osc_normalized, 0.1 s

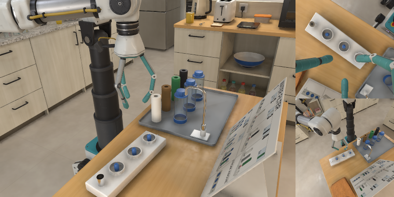R 457 -340 250, 0 0 -100, -8 100 0, 57, tips 0 -35 200, 30 17 200, -30 17 200. Base. Camera 864 -853 609, -50 72 -48, 83 55 -3

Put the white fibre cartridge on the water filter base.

[-0.046, 0.166, -0.042, 0.000, -0.001, 0.066, 0.35, 0.000, 0.000, 0.000, 0.000, 0.000, 0.000, 0.000, 0.000, 0.000, 0.000, 0.000, 0.000]
